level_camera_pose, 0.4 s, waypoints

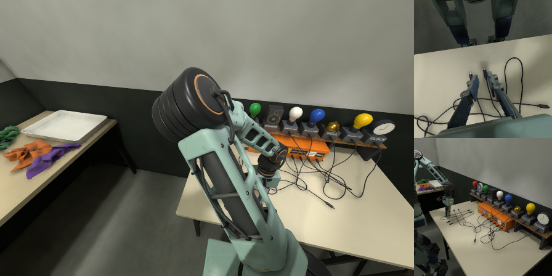R 215 617 259, -1 99 -17, -100 0 7, 26. Base. Camera 1512, 0 68 73, 100 0 0
R554654315499599483400500507026 B500500500

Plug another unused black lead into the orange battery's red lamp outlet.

R552668316497599483401500514026
